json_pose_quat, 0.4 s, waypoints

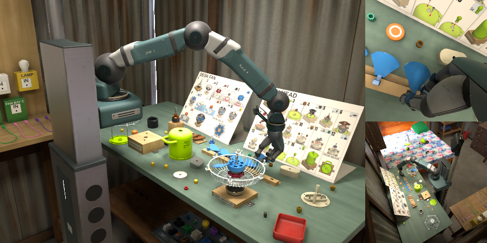R 436 -423 65, -57 19 -80, 76 -26 -60, 0, tips 42 34 123, 20 44 117, 5 40 64. Base. Camera -470 -1103 615, 58 74 -33, 79 -62 0
{"arm": {"position": [0.436, -0.423, 0.065], "rotation": [0.257, -0.772, -0.551, 0.184], "gripper": 0.000, "thumb": [0.042, 0.034, 0.123], "index": [0.020, 0.044, 0.117], "middle": [0.005, 0.040, 0.064]}, "base": [0.000, 0.000, 0.000]}

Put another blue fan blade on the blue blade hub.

{"arm": {"position": [0.434, -0.424, 0.074], "rotation": [0.252, -0.753, -0.576, 0.193], "thumb": [0.039, 0.035, 0.124], "index": [0.020, 0.043, 0.116], "middle": [0.006, 0.040, 0.064]}}
